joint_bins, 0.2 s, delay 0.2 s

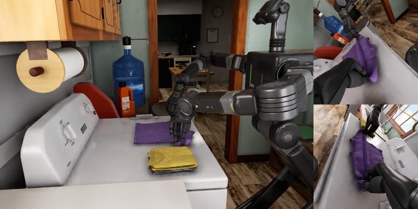R joints 102 64 -118 114 93 -33 -20, 428 -211 936, 10 -4 -99, 45 89 1, 0, tips 16 42 125, 23 56 126, 2 50 126, -13 48 122, -28 49 109. L joints 86 49 -98 103 104 -46 -43, 444 123 937, 11 0 -99, -7 100 0, 0, tips 15 -42 126, 22 -54 127, 1 -50 126, -12 -47 122, -28 -49 109. Torso joints 330. Base. Camera 593 1048 1353, -4 -96 -26, -100 5 -2

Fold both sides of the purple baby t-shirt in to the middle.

128 128 128 128 128 128 128 0 128 128 128 128 128 128 128 128 128 128 128 128 128 128 128 128 128 128 128 128 128 128 0 128 128 128 128 128 128 128 128 128 128 128 128 128 128 128 128 128 128 128
